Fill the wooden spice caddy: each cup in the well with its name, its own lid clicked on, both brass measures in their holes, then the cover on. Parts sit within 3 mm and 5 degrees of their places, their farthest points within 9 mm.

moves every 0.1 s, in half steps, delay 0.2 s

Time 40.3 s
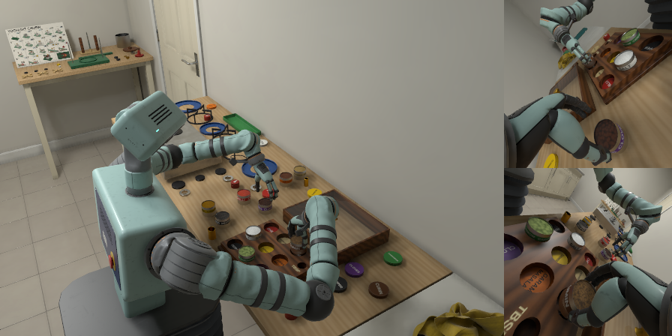C531 R525728517500600500453500588045t513509604i520567606m505566605e524696427 L501726582500600500432500573064t512499605i520423605m505422606e415692597

R498508496
R497508497
R499506498
R499506498
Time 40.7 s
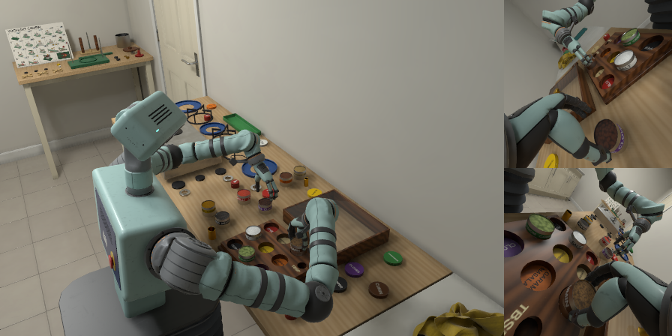C531 R525730517500600500453500588045t513509604i520567606m505566605e523698427 L501726582500600500432500573064t512499605i520423605m505422606e415692597

R499506498
R499506498t500511499i499495499m500495499
R498506496t500501500i500499500m500499500
R497504497t500499500i500501500m500501500
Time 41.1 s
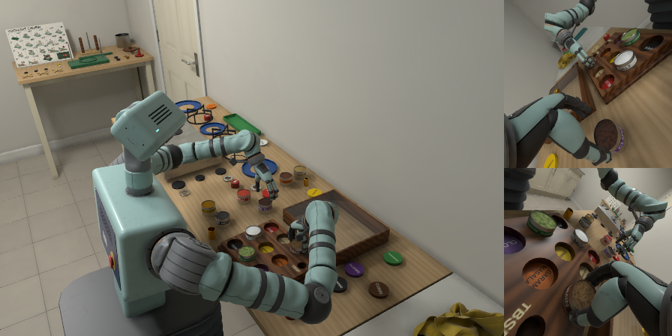C531 R525732517500600500453500588045t513509604i520567606m505566605e523699427 L501726582500600500432500573064t512499605i520423605m505422606e415692597

Rt500498500i500502500m500502500
R499498498t500498500i500502500m500502500
Rt500498500i500503500m500503500
Rt500494500i500508500m500508500
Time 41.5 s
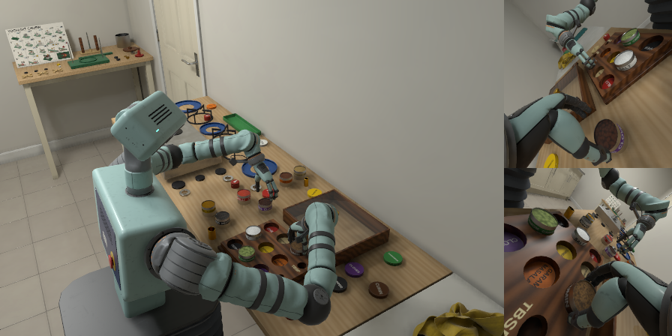C531 R525733517500600500453500588050t512506604i520568605m505568605e522700427 L501726582500600500432500573064t512499605i520423605m505422606e415692597

Rt500496500
hold
hold
L499510498
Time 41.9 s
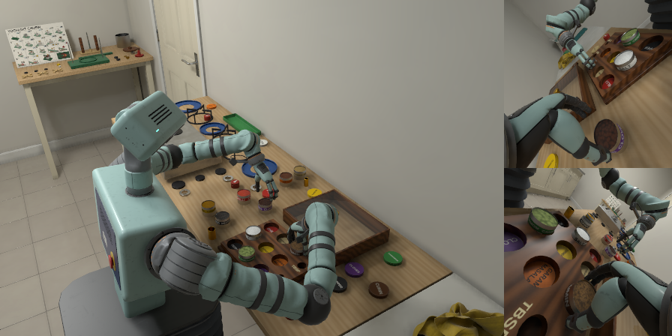C531 R525734517500600500453500588061t512502604i520576606m505575605e522700427 L501726582500600500432500573064t512499605i520423605m505422606e415692597

R499494498 L497524499
R499478498500502500500 L497532499
R502460495t500498500i500502500m500503500 L497536499t500498500i500503500m500502500
R524454479500504500500t500496500i500504500m500504500 L499532498t500492500i500508500m500508500
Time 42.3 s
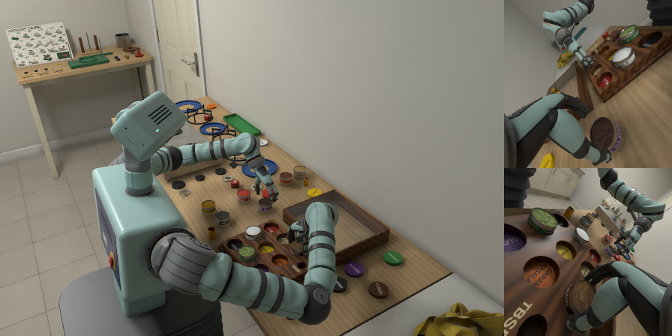C531 R525733517500600500453500588062t512502604i520577605m505576605e523699427 L501730582500600500432500573064t512499605i520423605m505422606e415693596

R550460463501506502500 L499522498t500489500i500512500m500512500
R568474451501506502500 L499510498t500489500i500512500m500512500
R578488442500504500500 Lt500491500i500505500m500505500
R581496439499504498500 Lt501498500i500501500m500501499
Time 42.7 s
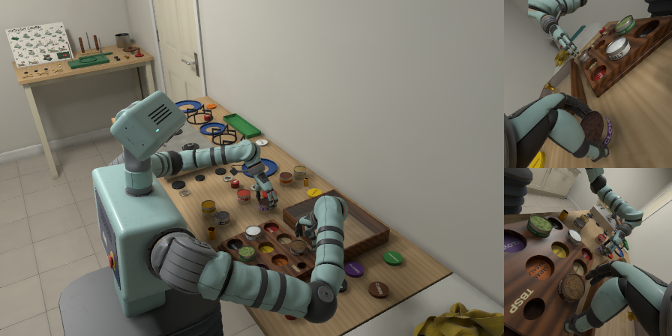C531 R533724511500600500457500590069t512498604i520580606m505580605e525694424 L501736582500600500432500573048t512492605i520431605m505431606e415697595

R580498442500506500500 Lt501490499i499504499m500504498
R581498444498506501500 Lt501482498i499508499m500508498
R581498444497506499500 L497494499t501480497i499509499m500509498
R580498442499506498500 L497476499500506500500t501480497i499511499m500510498
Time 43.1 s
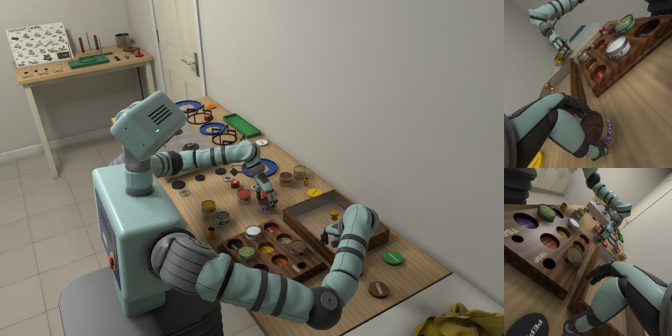C531 R551724499499600500460499592070t512498604i520580605m505580605e526691417 L501737582500600500432500573046t513492605i520432605m505432605e415697595

R579496440 L498456496499512498500
R578502442499504498500 L498434484499516498500m500511498
R573510447499504498500 L496420469500518500500t502480497
R553526459 L494432442500520500500
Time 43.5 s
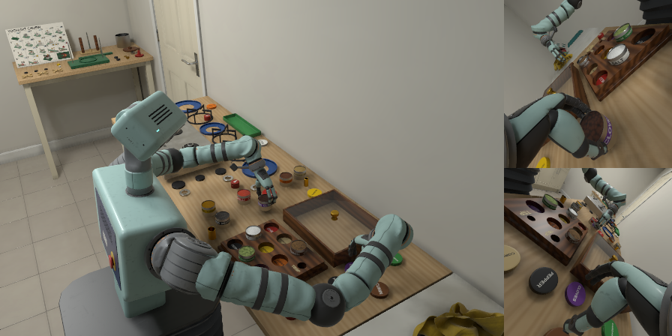C531 R569724486499600500463500593070t512498604i520580605m505580605e528687415 L501730581501600500436500577045t512491605i520433605m505433605e415695596

R531538475 L491454415500520500500
R513530490 L490476401500520500500
R501516497 L492490395498522501500
L491498393498522501500e537520481
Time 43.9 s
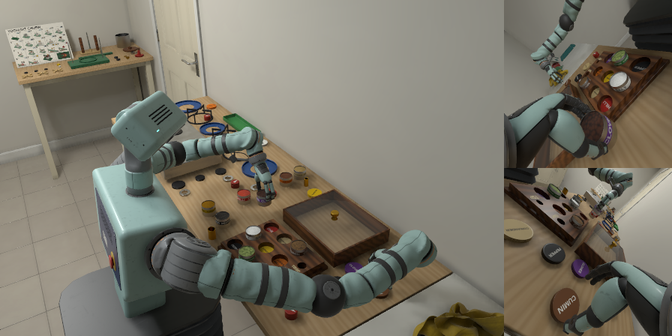C531 R580731478499600500464500593070t512498604i520580605m505580605e528686421 L499718564501600501450500587045t513491605i520433605m505433605e420689597

R496498500500502500500 L489498394500520500500e540522477
L489498394500520500500
L492498395498520501500
L492496395498520501500
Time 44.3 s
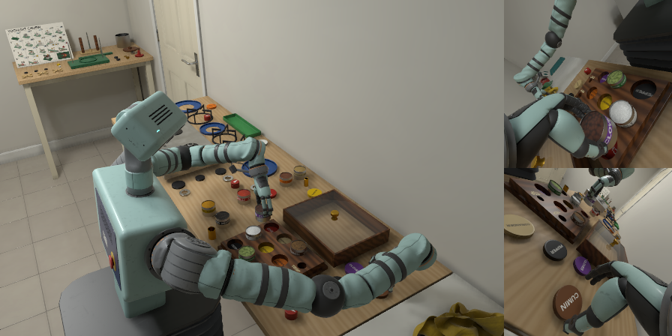C531 R580732478499600500465500594070t512498604i520580605m505580605e528686421 L498718540501600501465499594045t513491605i520433605m505433605e428693593

L490496396499520498500
L491496398499520498500
L490498396498520501500
L491500398498518501500e555516445
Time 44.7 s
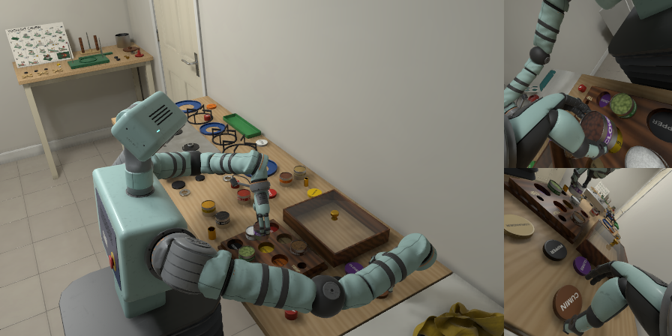C531 R580732478500600500465500594070t512498604i520580605m505580605e528686421 L496718520501600501478499598045t513491605i520433605m505433605e437694587

L490506405500514500500e548520442
L493524434e523526456
L495538467497502499500e500532474
R496496502 L495530489
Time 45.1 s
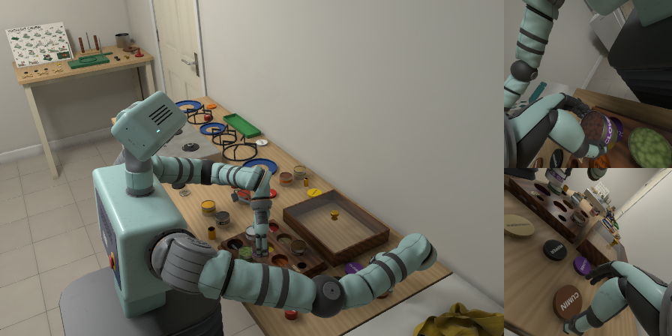C531 R580732478499600500465500594070t512498604i520580605m505580605e528686421 L495720499500600501490499599045t513491605i520433605m505433605e450697576

L496516500
hold
hold
L498496501
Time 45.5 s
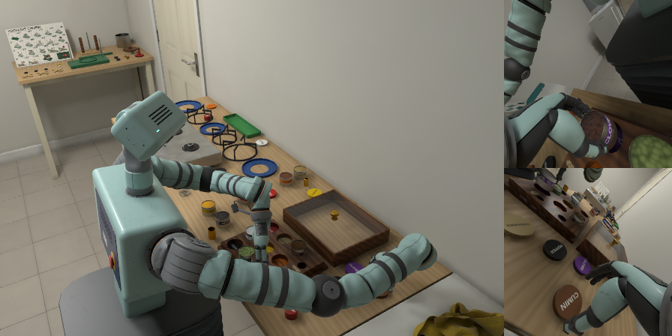C531 R581732478500600500465500594070t512498604i520580605m505580605e528686422 L495726496500600500490500600045t513491605i520433605m505433605e449702572

hold
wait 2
R494496502 L497498503
R493494503 L495498504
Lt500480497m500510498
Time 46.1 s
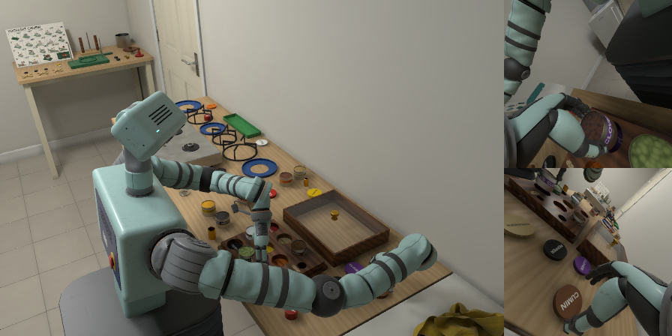C531 R581733478499600500465500594070t512498604i520580605m505580605e528686422 L495726496500600500490500600045t513491605i520433605m505433605e449702572

hold
L498496501
hold
L498498501
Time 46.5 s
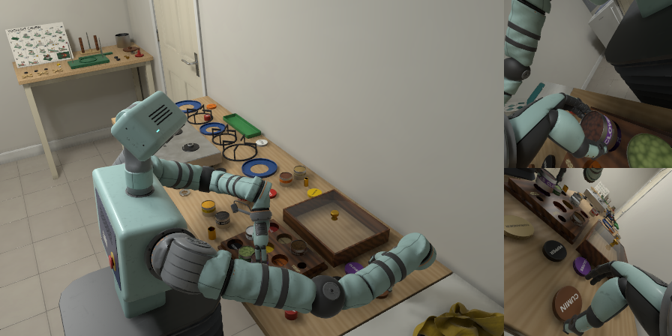C531 R580732478499600500465500594070t512498604i520580605m505580605e528686421 L494726496500600500490500600045t512491605i520433605m505433605e449702572

L498502501
L497506499
L497506499
L496506502
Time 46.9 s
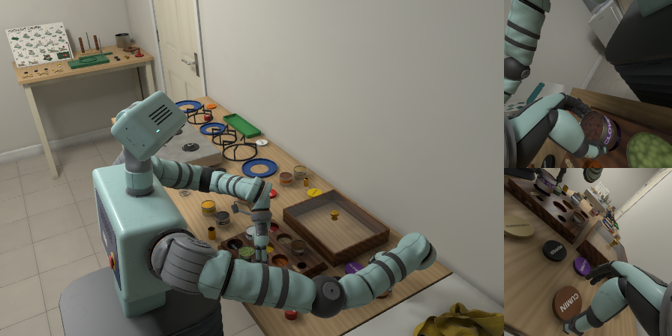C531 R580732478499600500465500594070t512498604i520580605m505580605e528686421 L495727496500600500490500600045t512491605i520433605m505433605e448702572

L496506502
L498506501
L498506501
L497506499
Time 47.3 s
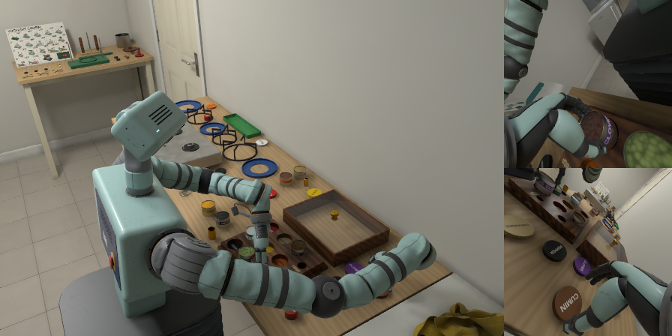C531 R580732478499600500465500594070t512498604i520580605m505580605e528686421 L495729496500600500490500600045t512491605i520433605m505433605e448704572

L498508501
R498498501 L499510503
L501512502
L498508501t501488499i499507499m500506499
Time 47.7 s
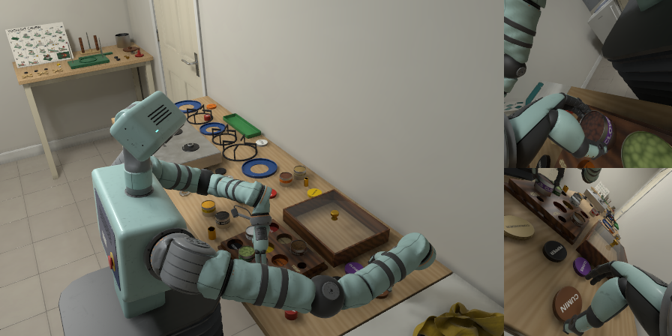C531 R580732478500600500465500594070t512498604i520580605m505580605e528686421 L494731496501600500490500600045t512491605i521433605m506433605e447704572

L496506500t500498500i500501500m500501500
L496504500t500501500i500499500m500499500
Lt500501500i500498500m500498500
L498498501t500501500i500498500m500498500
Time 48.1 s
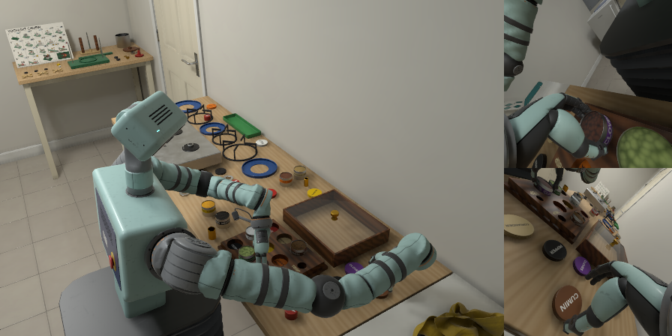C531 R580732478499600500465500594070t512498604i520580605m505580605e528686421 L495733496500600500490500600047t512492605i521432605m506432606e446706571

Lt500502500i500497500m500497500
Lt501507500i500493500m500492500
Lt501506500
Lt501503500i499495500
R496500500
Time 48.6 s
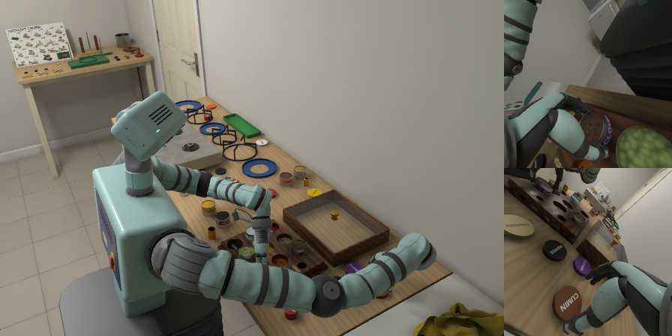C531 R580732478499600500465500594070t512498604i520580605m505580605e528686421 L495734496500600500490500600060t512498605i521425606m506425606e446706571

R496512500
R496522502 L498490501
R496530502 L498470501
R496532500t500506500i500496500m500495500 L491454510500502500500t500501500i500499500
